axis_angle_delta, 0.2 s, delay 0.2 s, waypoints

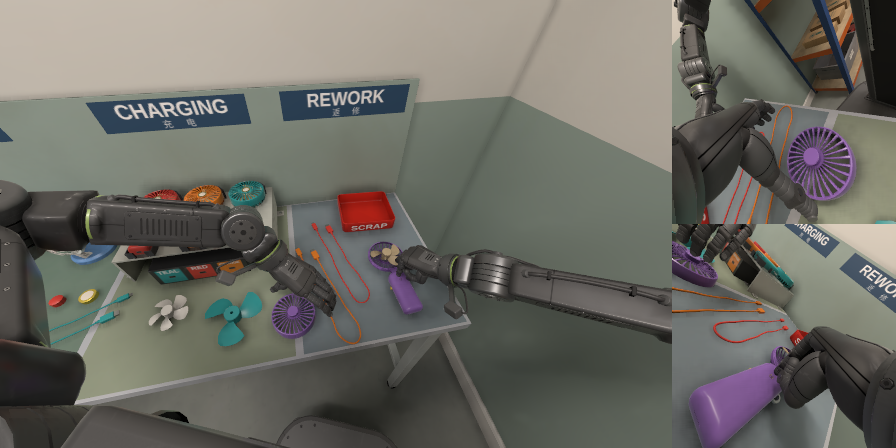R 470 -78 40, 18 27 -95, 51 79 33, 0, tips 18 37 68, 14 41 105, 5 36 62, -8 33 56, -19 33 50. L 348 133 59, 0 0 -100, 20 98 0, 81, tips 13 25 95, 18 -109 90, 3 -106 95, -11 -106 92, -23 -96 80. Base. Camera 131 16 531, 69 13 -71, 19 -98 0

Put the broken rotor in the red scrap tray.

right position: 0.1 0.0 -0.2; rotation: -0.42 -0.09 -0.91 0.7; thumb: 0.0 0.0 0.0; index: 0.0 -0.1 0.0; middle: 0.0 0.0 0.0; ring: 0.0 0.0 0.0; little: 0.0 0.0 0.0
left position: 7.8 -7.3 0.1; rotation: -0.01 -0.01 1.00 18.5; thumb: 0.0 -0.1 0.1; index: 0.0 0.7 0.6; middle: 0.0 0.2 0.3; ring: 0.0 0.3 0.2; little: -0.1 -0.4 -0.3
base: 0.0 0.0 0.0
